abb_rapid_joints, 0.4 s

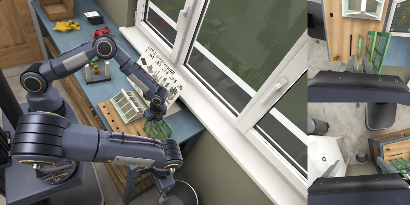R joints 2 4 -20 104 -19 66 -15, 361 -392 1106, 0 0 -100, 0 100 0, 110. L joints -22 66 9 68 -31 59 -36, 537 -54 921, 0 0 -100, 99 15 0, 22. Torso joints 589. Base. Camera 141 -576 1845, 38 53 -76, 90 -42 16
T_ROB_R: MoveAbsJ [1.7,4.0,-20.0,103.7,-18.9,66.2,-14.9], vmax, fine, tool0;
T_ROB_R: g_MoveTo 110.0;
T_ROB_L: MoveAbsJ [-22.3,66.5,8.6,68.3,-30.7,58.6,-35.7], vmax, fine, tool0;
T_ROB_L: g_MoveTo 22.2;
Set_torso [588.8];
Set_base [0.0,0.0,0.0];

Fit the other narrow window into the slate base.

T_ROB_L: MoveAbsJ [-21.5,69.9,7.6,68.2,-31.5,55.0,-35.4], vmax, fine, tool0;
Set_base [0.0,0.1,0.0];
